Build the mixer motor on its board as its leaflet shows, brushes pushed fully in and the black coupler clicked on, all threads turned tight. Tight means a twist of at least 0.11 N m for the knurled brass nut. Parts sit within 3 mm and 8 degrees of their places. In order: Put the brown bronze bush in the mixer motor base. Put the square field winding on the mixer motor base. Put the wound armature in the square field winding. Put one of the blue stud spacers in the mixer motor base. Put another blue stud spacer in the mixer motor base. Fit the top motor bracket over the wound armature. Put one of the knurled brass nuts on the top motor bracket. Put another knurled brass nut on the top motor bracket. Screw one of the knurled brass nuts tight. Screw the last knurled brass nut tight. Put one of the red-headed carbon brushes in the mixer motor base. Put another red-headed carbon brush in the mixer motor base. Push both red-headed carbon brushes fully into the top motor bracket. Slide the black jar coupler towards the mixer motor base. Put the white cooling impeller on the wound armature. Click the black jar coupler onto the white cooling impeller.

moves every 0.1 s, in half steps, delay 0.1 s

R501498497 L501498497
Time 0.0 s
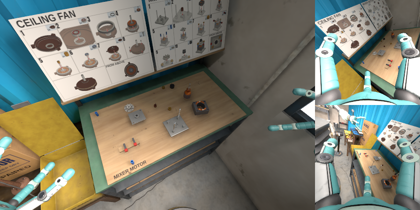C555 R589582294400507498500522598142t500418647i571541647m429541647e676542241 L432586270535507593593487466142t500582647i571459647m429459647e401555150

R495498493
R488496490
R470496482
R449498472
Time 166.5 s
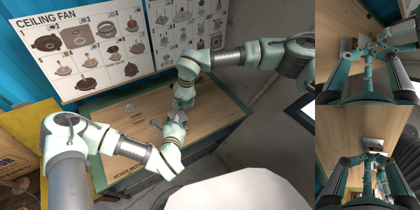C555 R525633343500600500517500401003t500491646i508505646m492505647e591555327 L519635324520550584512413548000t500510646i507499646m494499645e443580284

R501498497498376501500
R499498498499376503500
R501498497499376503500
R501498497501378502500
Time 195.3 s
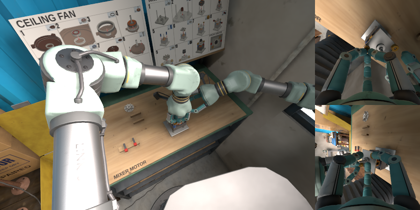C555 R529631344417556494556582489025t500480647i518510646m483511647e638590311 L519633325500600500488500599003t500510646i508495646m492496647e462545295

R499500498515492511500
R499500498509494507500
hold
hold
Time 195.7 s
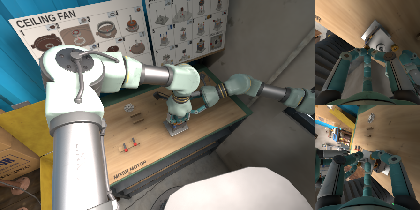C555 R529632344414550494550586501025t500480647i518510646m483511647e639594309 L519633325500600500488500599003t500510647i508495646m492496647e462545295

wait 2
R499496496
L499498496
L497498497
hold
L497498497
hold
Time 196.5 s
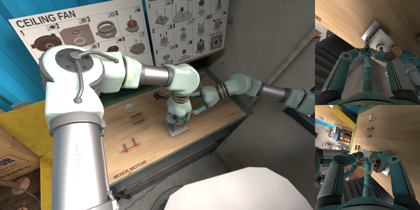C555 R529632344414550494550587502025t500480647i518510646m483511647e639594309 L519633325500600500488500599003t500510646i508495646m492496647e462545295

hold
Rt500506500i496498501m505497500 L499498496
L496498495501494502500
Rt500506500i496498500m505496500 L496498495501458502500
Rt500506500i494497500m505496500 L499498496502416499500
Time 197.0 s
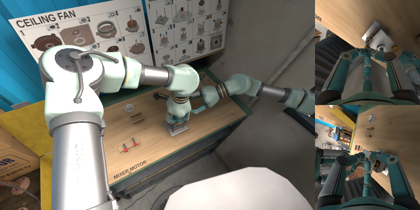C555 R529632344414550494550587502016t500485647i515508647m486509647e639594309 L518633325500600500485500599003t500510646i508495646m492496647e462544295

R494500496t500506500i495497500m505497500 L499498498502390499500
R492502497t500506500i495497500m505497500 L499496498500382500500e528462500
R485506495t500506499i494497499m506497499 L499496498500382500500
R481508496i494497499m505497499 L499496498500380500500
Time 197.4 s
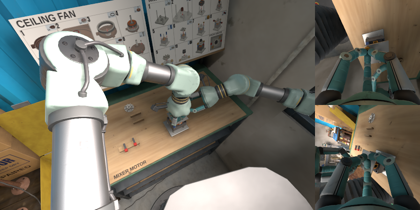C555 R528633344414550494550587502003t500492647i509505647m492505647e638594309 L518633325500600500425500567003t500510646i508495646m492496647e465539295

R483512496t500502499i498499499m503498499 L499498496500380500500e517482500
R490514495t500505498i495497497m506496497 L497498497500382500500e507498502
R494512496 L497498497500382500500e496508501
R496510495 L499498496500382500500e499510503
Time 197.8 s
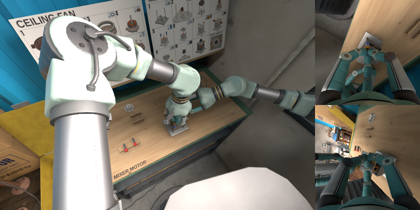C555 R526635344414550494550587502000t500493647i507503647m493503647e636596310 L519633325500600500400500496003t500510647i508495646m492496647e469533294

Rm506498497 L499498498500380500500e501506502
R497508497i495499498 L499498498500380500500e503502501
L497498499500380500500e503502501
Rt500505497m505499497 L497498499500382500500e503502501
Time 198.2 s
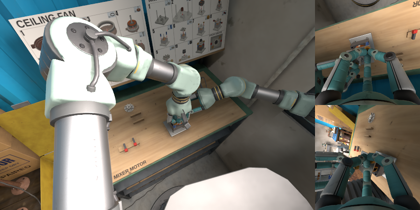C555 R526635344413550494550587502000t500492648i507502646m493502647e636596309 L519633325500600500432499427003t500510647i508495646m492496647e469534294

Rm505500497 L497498499500382500500e498506501
L497496499502382499500e498504501
Ri496500498 L499498498502380499500e498504501
Ri496501498 L499498498500380500500e501504502
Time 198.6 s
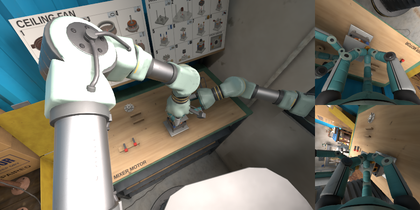C555 R526635344413550494550587502000t500492647i507502646m492502646e636596310 L519633325500600500501500400003t500510646i508495646m492496647e469534294

L499498496500380500500e499508503
L499498496500382500500e496508501
L497498497500382500500e503502501
Rt500505498 L497500499500388500500
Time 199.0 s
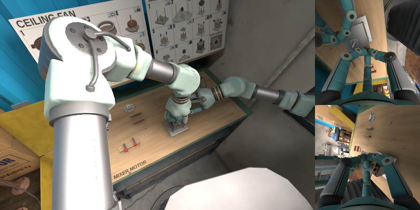C555 R526635344413550494550587502000t500492647i507502646m493502646e636596309 L519633325500600500571500429003t500510646i508495646m492496647e469534294

Rm505501498 L497506499500424500500
Rt500504497 L499514498500464500500
L500518496
L499516498500506500500
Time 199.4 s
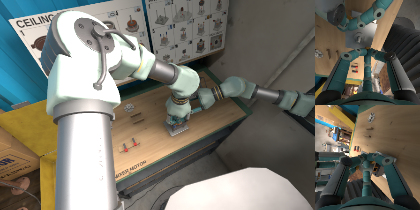C555 R526635344413550494550587502000t500492647i507502646m493502646e636596310 L518634325500600500594500466003t500510647i508495646m491495647e472532295

Ri497501499 L499516496500546500500i501500501m501500500
L499514496500588500500i501500502
R499506496m504501498 L499514496500616500500
Rt500504498 L499514496498624501500i502500502
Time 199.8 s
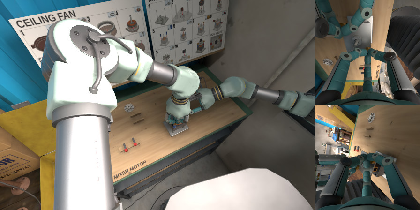C555 R526635344413550494550587503000t500491646i507502646m493502646e635596310 L519635325500600501577501437003t500509646i507495645m490496647e470535295

L498514494498626501500m503499499
Ri497502499 L498514494498626501500i503499502
L498514494498626501500i503499503
Rm504502499 L498514494498626501500
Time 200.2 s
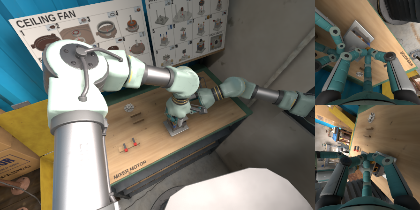C555 R525635344413550494550587503000t500491646i507502646m493502646e635597310 L519635325500600501509501400003t500510646i507496645m490496647e464542295

Rt500502500i498503501m501503501 L496514495498626501500m504499499
L496514495498626501500i504499503
L496516495498626501500
Rt500501498i499503499m501503499 L494516496499626503500i505498504m504499499
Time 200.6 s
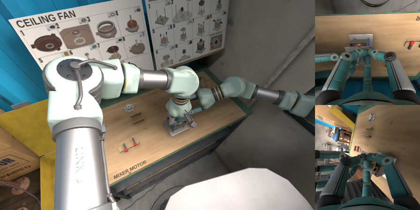C555 R526635344413550494549587503000t500491647i507502646m493502646e635597310 L519635325501600500435501424003t500510647i507496646m491495647e460550295

Rt500502497i497502498m503502498 L494514496499626503500t500499500
L494514496501626502500m504499499
L495516498500626500500i506497504m504500499
L493516498500626500500
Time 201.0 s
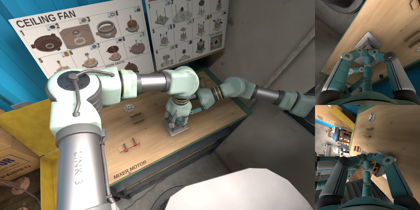C555 R525635344413550494550587503000t500491646i508502645m493502645e635597310 L519635325500600500400500494003t500510647i507496646m492494647e458557295

L495516498501626502500m504501499
L495516498501626502500i507497504
L496516500501626502500m503502498
Rt500503499 L496516500501624502500i507496505
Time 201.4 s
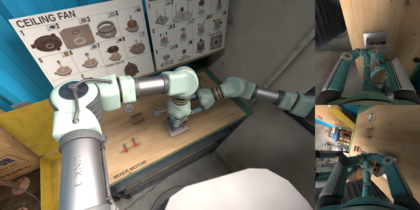C555 R525635344413550494550587503000t500490646i508502645m493502645e635597310 L519635325500600500427500568003t500510647i507496646m492494647e457563294

Ri496501499 L496516500500624500500
L496516500500626500500t500498499m502503498
L496516500500626500500t500499499
L497516499502626499500i507496505
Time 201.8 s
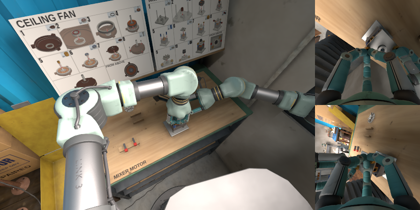C555 R525635344413550494550587503000t500491646i508502645m493502645e635597310 L519634325500600500497500600003t500509647i507496646m492494647e456569293

L497516499500626500500i508496505e501554491
L497516499500626500500m503504498e503556490
L499516498500626500500
L499516498499618498500t500500501
